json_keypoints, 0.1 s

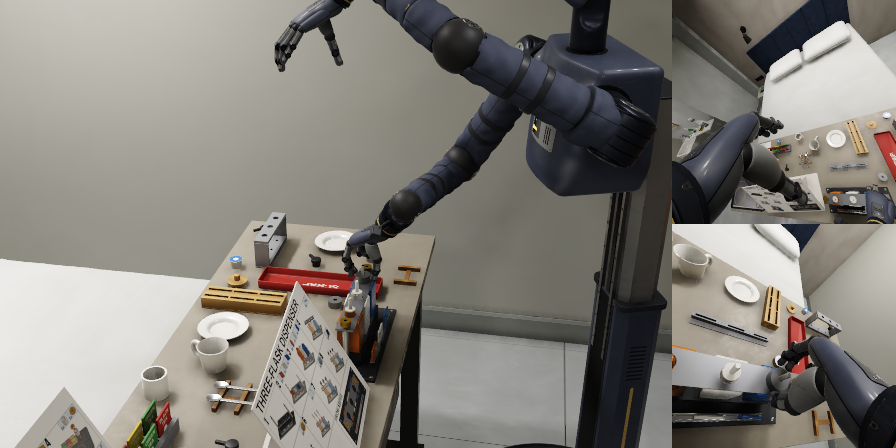R 478 -153 146, -1 0 -100, 76 -64 0, 41, tips 15 19 125, 24 75 126, 6 75 125, -10 40 66, -21 40 59. L 591 -109 676, 0 0 -100, -100 0 0, 96, tips 15 12 123, 21 -106 124, 4 -106 125, -13 -107 122, -28 -104 102. Base. Camera 755 1643 1183, -11 -89 -45, -99 13 -2
{"right": {"points": [478.8, -152.4, 265.9, 454.7, -132.9, 146.0, 501.7, -172.5, 145.8], "thumb": [15.2, 18.6, 124.7], "index": [24.2, 75.0, 125.7], "middle": [6.1, 75.1, 125.5], "ring": [-9.8, 40.0, 65.8], "little": [-21.3, 39.7, 58.9]}, "left": {"points": [591.0, -109.3, 795.7, 532.9, -109.3, 675.8, 648.9, -109.2, 675.7], "thumb": [15.0, 12.0, 123.1], "index": [21.1, -105.7, 124.2], "middle": [4.0, -106.2, 125.3], "ring": [-12.6, -106.9, 121.5], "little": [-28.2, -104.4, 102.2]}, "base": [0.0, 0.0, 0.000]}

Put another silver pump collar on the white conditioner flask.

{"right": {"points": [478.0, -156.7, 290.7, 454.0, -137.2, 170.8, 500.9, -176.7, 170.7], "thumb": [15.4, 18.5, 124.7], "index": [24.1, 74.7, 125.2], "middle": [6.1, 74.8, 125.6], "ring": [-9.9, 39.9, 65.8], "little": [-21.4, 38.7, 59.9]}, "left": {"points": [590.7, -109.3, 795.8, 532.9, -109.2, 675.7, 648.9, -109.2, 675.9]}}
